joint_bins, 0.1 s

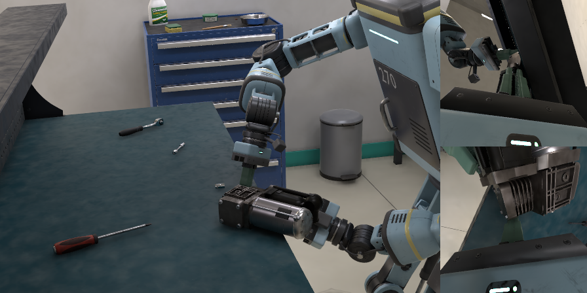R joints 85 32 -93 106 -129 60 -55, 474 -55 37, 30 29 -91, 62 66 42, 0. L joints 7 3 -37 78 12 47 29, 380 -2 7, 83 -40 38, 55 52 -65, 9. Torso joints 467. Base. Camera 712 1391 697, -12 -93 -34, -99 14 -5

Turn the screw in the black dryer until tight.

128 128 128 128 128 128 128 0 125 123 136 128 114 127 95 0 128 128 128 128
